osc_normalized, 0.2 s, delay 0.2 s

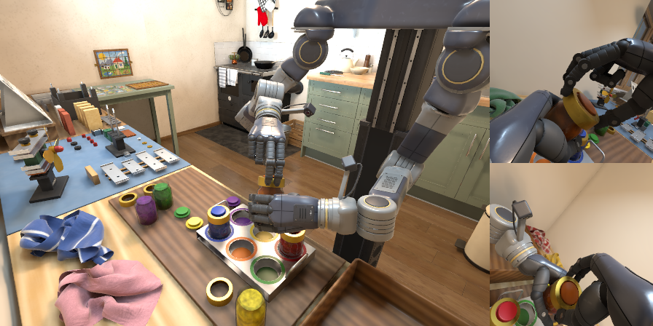R 434 26 237, 33 32 -89, 55 71 45, 50, tips 15 14 124, 24 78 125, 6 78 125, -10 43 56, -22 41 51. L 452 8 176, 5 -92 -38, -95 7 -31, 17, tips 15 -28 122, 21 -63 123, 4 -57 122, -13 -60 121, -28 -63 109. Base. Camera 757 375 524, -52 -72 -47, -81 59 0

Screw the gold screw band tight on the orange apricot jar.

[-0.005, 0.000, -0.005, 0.179, 0.170, -0.507, 0.27, 0.000, 0.000, 0.000, 0.000, 0.000, 0.000, 0.000, 0.000, 0.000, 0.000, 0.000, 0.000, 0.000, 0.000, 0.000, -0.001, 0.003, 0.000, 0.000, 0.000, 0.000, 0.97, 0.000, 0.000, 0.000, 0.000, 0.000, 0.000, 0.000, 0.000, 0.000, 0.000, 0.000, 0.000, 0.000, 0.000, 0.000, 0.000, 0.000, 0.000]
